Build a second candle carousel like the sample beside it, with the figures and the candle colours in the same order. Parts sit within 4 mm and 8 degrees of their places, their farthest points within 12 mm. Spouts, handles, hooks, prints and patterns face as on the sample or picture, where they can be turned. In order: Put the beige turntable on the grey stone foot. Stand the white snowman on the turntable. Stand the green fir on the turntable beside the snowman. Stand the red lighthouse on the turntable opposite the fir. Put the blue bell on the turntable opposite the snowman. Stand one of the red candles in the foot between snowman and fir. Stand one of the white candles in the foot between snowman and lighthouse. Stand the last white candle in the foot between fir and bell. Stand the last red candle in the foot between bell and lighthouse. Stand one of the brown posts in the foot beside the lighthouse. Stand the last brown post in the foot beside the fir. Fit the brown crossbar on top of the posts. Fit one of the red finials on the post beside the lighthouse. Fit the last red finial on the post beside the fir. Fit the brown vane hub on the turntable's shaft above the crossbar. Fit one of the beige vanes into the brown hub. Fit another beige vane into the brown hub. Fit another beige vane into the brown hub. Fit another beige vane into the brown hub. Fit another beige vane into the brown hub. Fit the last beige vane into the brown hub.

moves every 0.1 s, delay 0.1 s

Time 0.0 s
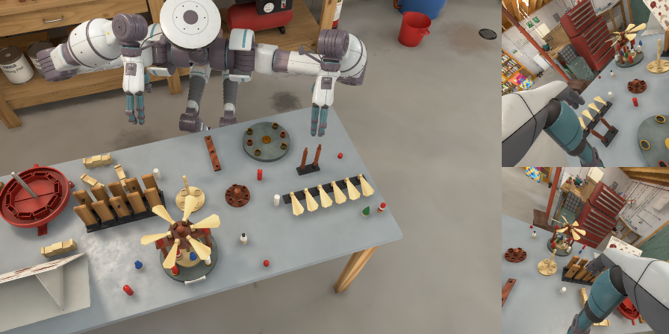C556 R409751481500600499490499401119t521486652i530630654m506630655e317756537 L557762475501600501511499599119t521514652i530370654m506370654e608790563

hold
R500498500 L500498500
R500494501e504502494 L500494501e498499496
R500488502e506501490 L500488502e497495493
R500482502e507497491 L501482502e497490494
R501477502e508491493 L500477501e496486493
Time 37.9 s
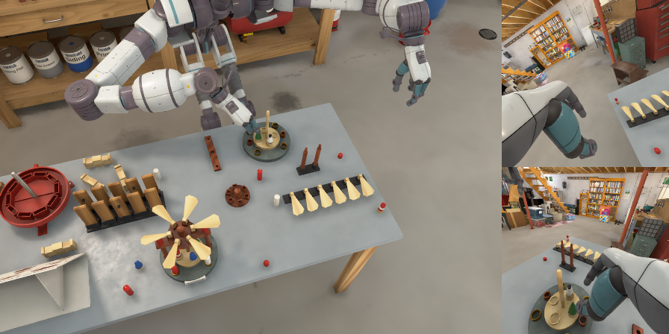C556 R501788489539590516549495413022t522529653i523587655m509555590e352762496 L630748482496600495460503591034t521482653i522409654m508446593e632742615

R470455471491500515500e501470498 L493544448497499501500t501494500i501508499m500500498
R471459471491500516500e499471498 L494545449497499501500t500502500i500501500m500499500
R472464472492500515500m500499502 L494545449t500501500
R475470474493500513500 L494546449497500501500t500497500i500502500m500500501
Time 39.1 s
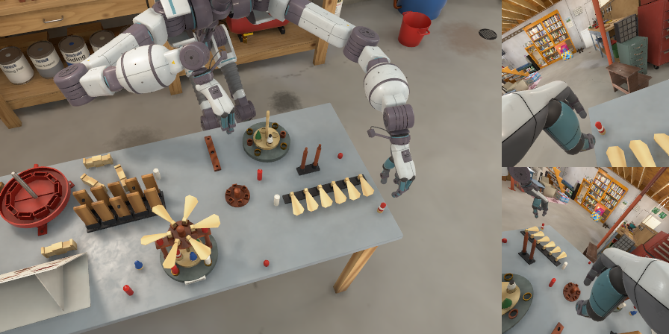C556 R478761466503600495550494414022t521529653i523587655m509554593e351742496 L622801424491599488459507591024t521473653i522411654m509446593e612762570

L499517483498499500500
L499511490
L500505495
hold
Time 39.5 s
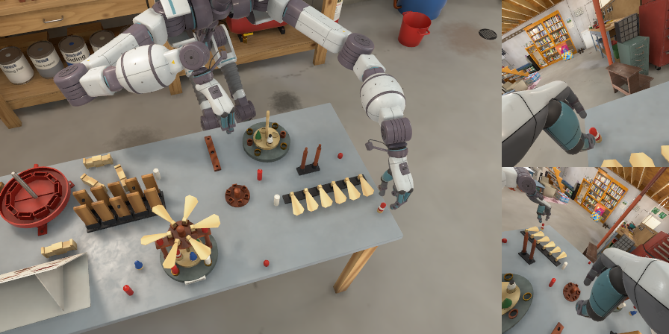C556 R478761467503600495550494414022t521529653i523587655m509554593e351742496 L621808417491599487459508591024t521473653i522411654m509446593e606765564

hold
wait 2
L499506501t500497500
L497512501t500493500i500503501
L497519501
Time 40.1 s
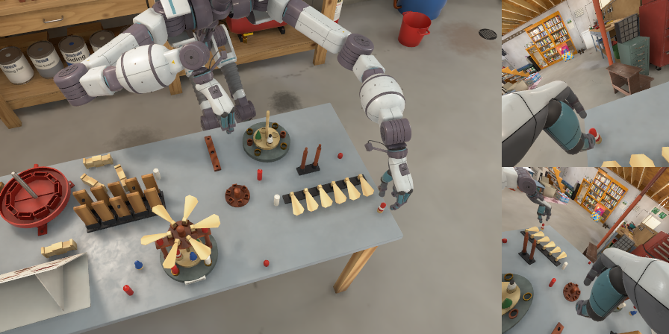C556 R478761467503600495550494414022t521529653i523587655m509554593e351742496 L621808417491599486459509591024t521473653i522411654m509446593e606766563

L498521500t500494500i500504500
L499521501t500495500i501506500
L500516500t500496500i501507500
L500510500t500496500
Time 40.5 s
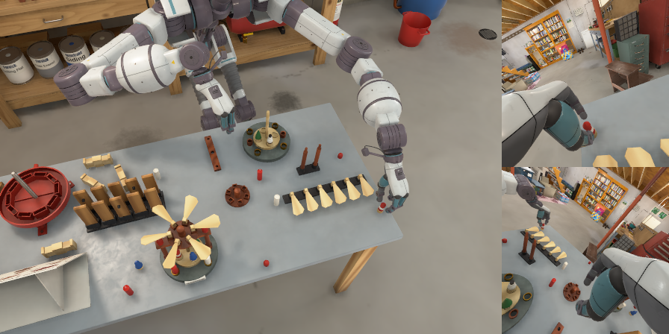C556 R478761467503600495550494414022t521529653i523587655m509554593e351742496 L620816417491599487459508591014t522465653i523415655m509446593e606770564

L500506500t500495500i501506500
L500503500t500495500i501506500
Lt500495500i501506500
Lt499495500i500506500
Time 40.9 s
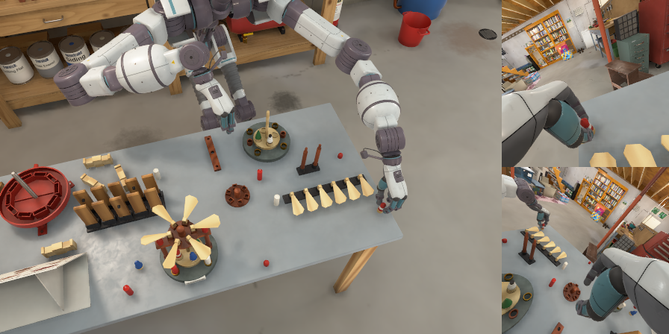C556 R478761467503600495550494414022t521529653i523587655m509554593e351742496 L620819417491599486459509591005t522460654i524423655m509446593e605771564

Lt500496498i500505498m500500499
Lt501492497i501509497m500500496
L500499501t502488496i502512496
L499488505m500500496e507491506
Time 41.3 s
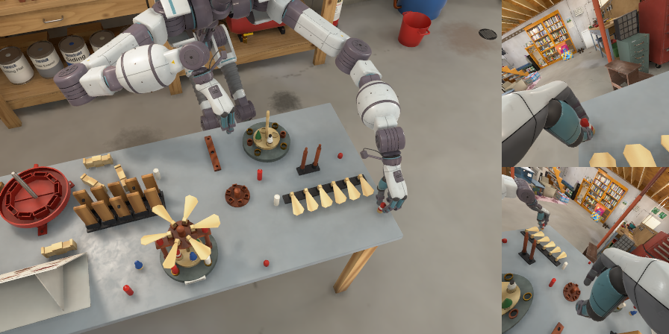C556 R478761467503600495550494414022t521529653i523587655m509554593e351742496 L620819417491599486459509591003t521459653i524425655m509446592e605771564

L497475511m500500496
L492464522500501500500m500500496
L487464534m500500496
L482472545500502500500
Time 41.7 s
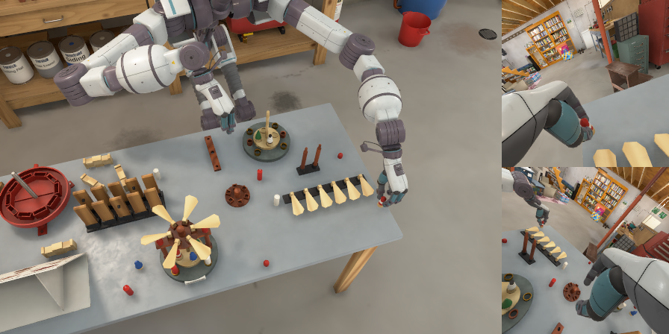C556 R478761467503600495550494414022t521529653i523587655m509554593e351742496 L618811422491599486459509591002t521458653i524426655m509445587e610768569

L477484551t502488496m500500496e528498548
L472493554500502501500e526499550
L468496555501502501500m500500496e522499548
L464499556501503501500e518502544
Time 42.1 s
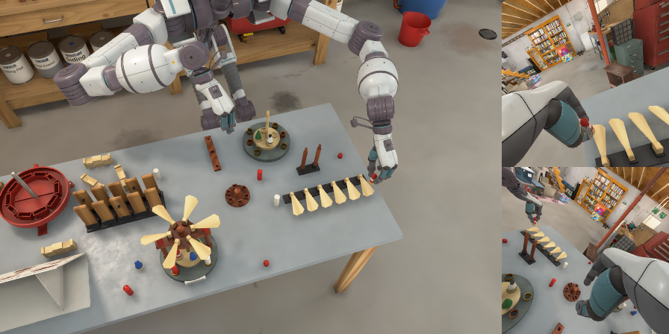C556 R478761467503600495550494414022t521529653i523587655m509554593e351742496 L610803441491599485460510591002t521458653i524426655m509445582e621766588

L461499554i502512496m500499497e515500541
L458499551501502501500e512499536
L455500548502502501500e509498530
L452500545502503501500e506499523
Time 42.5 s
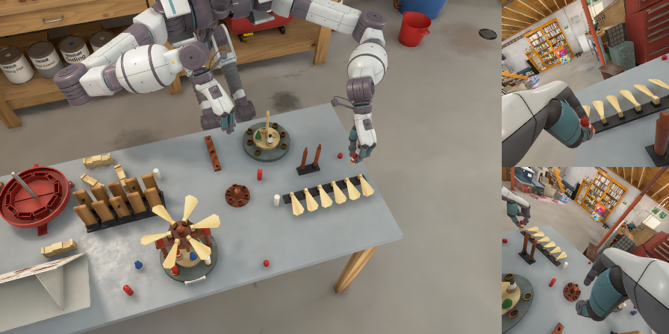C556 R478761467503600495550494414022t521529653i523587655m509554593e351742496 L595802463491598485463511592003t521458653i524426655m509445579e628766605

L450499542e505501519
L447500539501503501500e503500512
L444500536
L442501532501502500500
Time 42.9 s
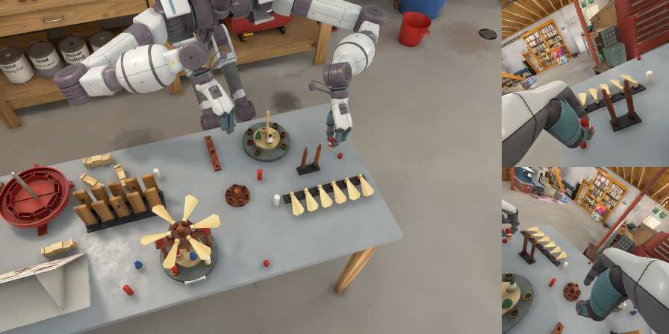C556 R478761467503600495550494414022t521529653i523587655m509554593e351742496 L575802481490598486465510593003t521458653i524426655m509444579e630767613

L440502529502502500500
L439504525502502500500e494506478
L439503521501502501500e492507473
L443503517501502501500e490507469
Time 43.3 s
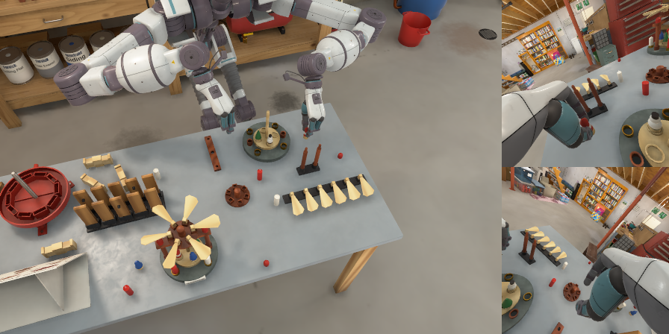C556 R478761467503600495550494414022t522529653i523587655m509554593e351742496 L552802493490599486467510594003t521458653i524426655m509444579e629769609

L450503514501502500500e488508468
L459504510e488508470
L468506507501501500500e490507476
L479506504
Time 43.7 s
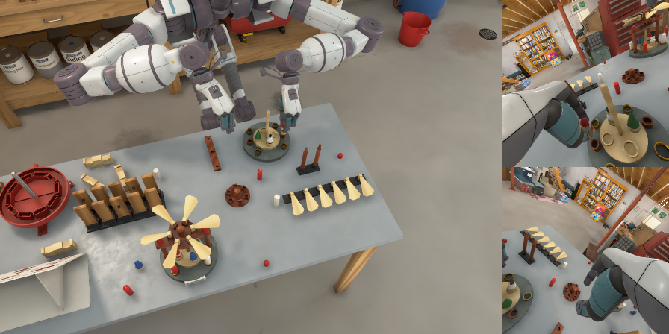C556 R478761467503600495550494414022t521529653i523587655m509554593e351742496 L531804499490599487470510595003t521458653i524426655m509444579e624772597

L487504502
L494502501
L497501500500501501500
hold
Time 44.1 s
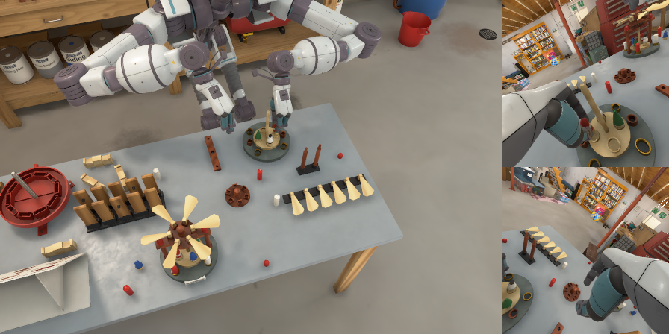C556 R478761467503600495550494414022t521529653i523587655m509554593e351742496 L525805501490599487470509595003t521458653i524426655m509444579e622774592

hold
hold
L500503501
L500507502
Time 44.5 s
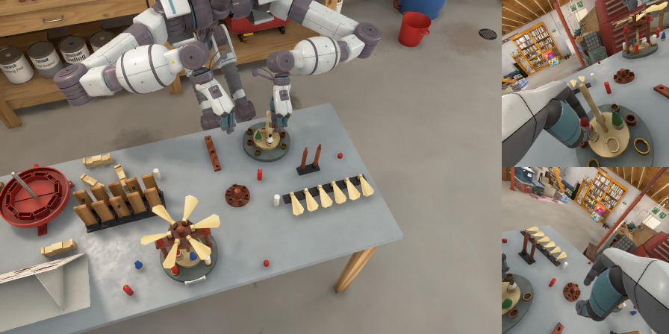C556 R478761467503600495550494414022t521529653i523587655m509554593e351742496 L525805500489599487471509595003t521458653i524426655m509444579e622774592

L500508502
L500506501
L500506501
L500506500
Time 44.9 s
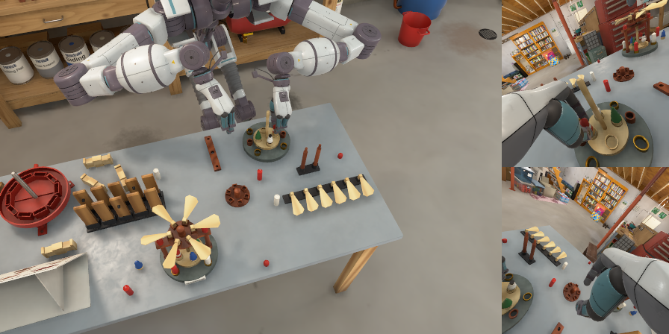C556 R478761467503600495550494414022t521529653i523587655m509554593e351742496 L525808501489599487471509595003t521458653i524426655m509444579e622775593

L500506500
L500504499500500499500
hold
hold
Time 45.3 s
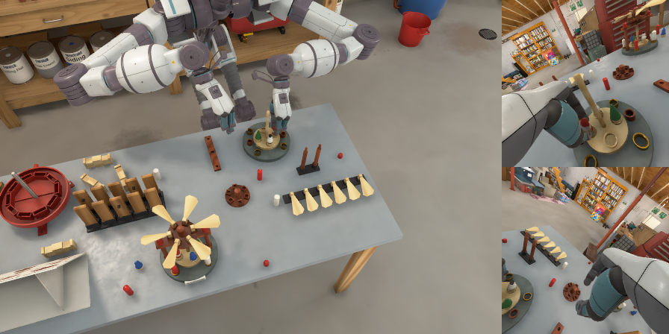C556 R478761467503600495550494414022t521529653i523587655m509554593e351742496 L525810501489599488471509595003t521458653i524426655m509444579e622777593

Lt503488497
hold
hold
R487501502t500499500i500501500 L500501500t501494499i500505499
